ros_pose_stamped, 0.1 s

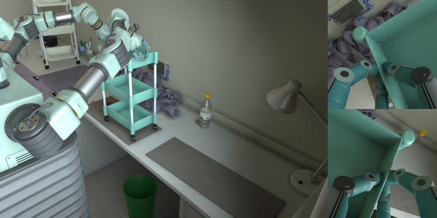R 688 86 1237, 58 -3 -82, -5 -100 0, 0, tips 0 -8 146, 8 5 145, -5 5 146. L 704 335 1237, 63 -3 -78, -4 -100 0, 1, tips 0 8 146, 6 -5 145, -7 -5 145. Base. Camera -152 -881 1699, 61 60 -51, 71 -71 2
right_pose: {position: {x: 0.6879, y: 0.0863, z: 1.2372}, orientation: {x: 0.953, y: -0.023, z: 0.303, w: 0.007}}
right_gripper: {position: 0.0001}
right_thumb: {thumb_x: 0.0000, thumb_y: -0.0078, thumb_z: 0.1464}
right_index: {index_x: 0.0076, index_y: 0.0054, index_z: 0.1449}
right_middle: {middle_x: -0.0047, middle_y: 0.0052, middle_z: 0.1460}
left_pose: {position: {x: 0.7036, y: 0.3346, z: 1.2374}, orientation: {x: 0.942, y: -0.019, z: 0.335, w: 0.008}}
left_gripper: {position: 0.0006}
left_thumb: {thumb_x: 0.0000, thumb_y: 0.0078, thumb_z: 0.1461}
left_index: {index_x: 0.0063, index_y: -0.0053, index_z: 0.1449}
left_middle: {middle_x: -0.0071, middle_y: -0.0053, middle_z: 0.1445}
base: {forward: 0.0000, left: 0.0000, turn_left: 0.000}

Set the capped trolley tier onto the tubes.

right_pose: {position: {x: 0.6879, y: 0.0889, z: 1.2369}, orientation: {x: 0.953, y: -0.023, z: 0.303, w: 0.008}}
right_gripper: {position: 0.0043}
right_thumb: {thumb_x: -0.0010, thumb_y: 0.0102, thumb_z: 0.1353}
right_index: {index_x: -0.0004, index_y: -0.0055, index_z: 0.1380}
right_middle: {middle_x: 0.0073, middle_y: -0.0126, middle_z: 0.1339}
left_pose: {position: {x: 0.7038, y: 0.3358, z: 1.2364}, orientation: {x: 0.942, y: -0.018, z: 0.334, w: 0.009}}
left_gripper: {position: 0.0042}
left_thumb: {thumb_x: 0.0000, thumb_y: -0.0122, thumb_z: 0.1331}
left_index: {index_x: 0.0002, index_y: 0.0098, index_z: 0.1378}
left_middle: {middle_x: -0.0021, middle_y: 0.0087, middle_z: 0.1375}
